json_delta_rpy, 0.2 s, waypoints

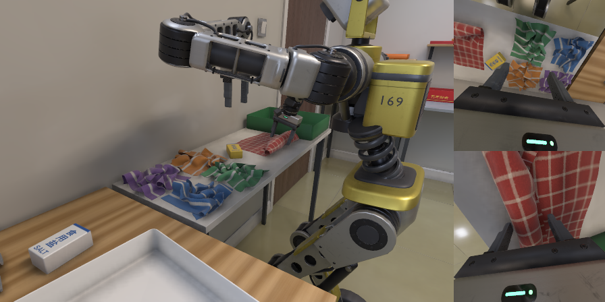R 365 -265 35, 25 1 -97, 97 3 25, 72. L 352 96 252, 0 0 -100, -4 100 0, 79. Base. Camera -150 805 413, 57 -74 -35, -79 -61 1

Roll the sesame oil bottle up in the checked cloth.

{"right": {"position": {"x": 0.5, "y": -0.2, "z": -0.5}, "rotation": {"roll": 0.4, "pitch": -7.6, "yaw": 0.0}, "grip": 0.63}, "left": {"position": {"x": 0.2, "y": 0.2, "z": 0.4}}, "base": {"forward": 0.1, "left": 0.0, "turn_left": 0.0}}
